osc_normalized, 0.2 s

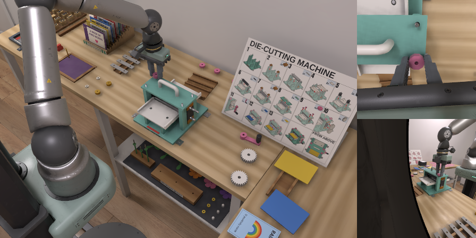R 517 80 148, -1 1 -100, -10 100 1, 26. Camera -168 -634 981, 50 45 -74, 63 -78 -5

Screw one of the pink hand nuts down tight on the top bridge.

[-0.008, -0.001, 0.000, 0.000, 0.000, 0.708, 0.26]
